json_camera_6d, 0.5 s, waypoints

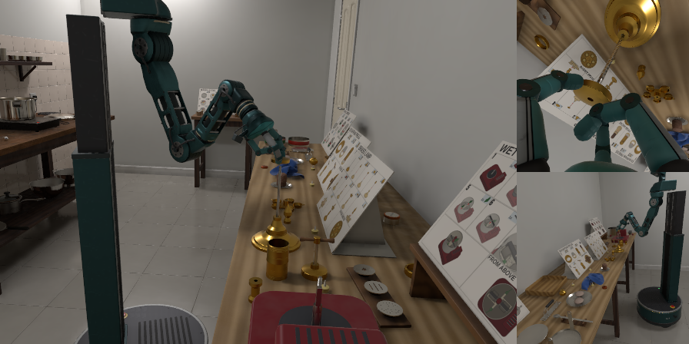R 47 -35 1149, 45 85 27, -32 -13 94, 47, tips 0 -36 145, -19 -11 99, -33 19 155. Base. Camera 535, 4 -96 -26
{"arm": {"position": [0.047, -0.035, 1.149], "rotation": [-0.834, 0.509, -0.212, -0.317, -0.128, 0.940], "gripper": 0.047, "thumb": [0.000, -0.036, 0.145], "index": [-0.019, -0.011, 0.099], "middle": [-0.033, 0.019, 0.155]}, "base": [0.000, 0.000, 0.000]}

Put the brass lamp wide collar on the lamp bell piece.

{"arm": {"position": [0.046, -0.020, 1.154], "rotation": [-0.832, 0.513, -0.212, -0.318, -0.128, 0.939], "gripper": 0.032, "thumb": [0.000, -0.030, 0.143], "index": [-0.019, -0.010, 0.099], "middle": [-0.019, 0.012, 0.151]}, "base": [0.000, 0.000, 0.000]}
